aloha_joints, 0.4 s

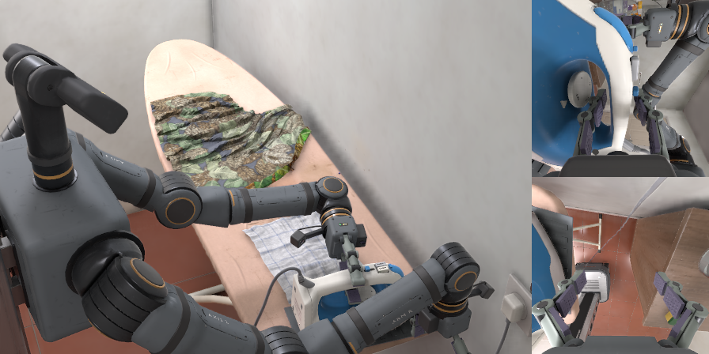R joints 43 14 69 11 -112 -6, 599 -328 67, 0 0 -100, 0 -100 0, 106. L joints 46 -16 36 71 -96 -6, 534 -152 121, -34 -93 -14, -3 -14 99, 47. Torso joints 722. Camera -171 -1077 1342, 37 67 -64, 87 -49 0
[0.810, -0.273, 0.632, 1.231, -1.679, -0.110, 0.45, 0.747, 0.253, 1.205, 0.199, -1.959, -0.097, 1.00, 0.722]

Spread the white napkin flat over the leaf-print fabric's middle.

[0.802, -0.253, 0.659, 1.243, -1.702, -0.098, 0.45, 0.747, 0.252, 1.205, 0.198, -1.959, -0.097, 1.00, 0.722]
